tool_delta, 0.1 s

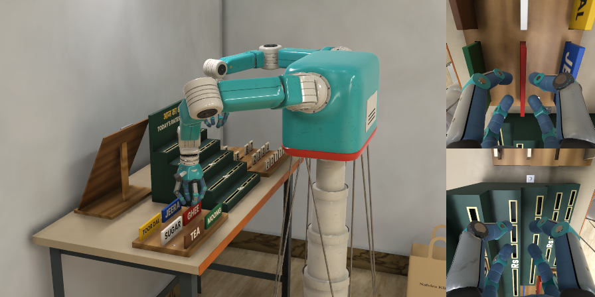R -34 611 2353, -1 100 1, 40 1 -92, 33, tips 0 -23 123, 24 0 123, 0 23 123, -24 0 123. L -111 749 1906, 0 100 0, -92 0 -39, 33, tips 0 23 123, 23 0 123, 0 -23 123, -23 0 123. Base. Camera 1618, 0 29 96, 100 1 0

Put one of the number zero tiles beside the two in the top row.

R543510531499500500500t500499500i500500499m500500500r500500500 L500500500500500500501t500500500i501500499m500499499r500500499 B500500500
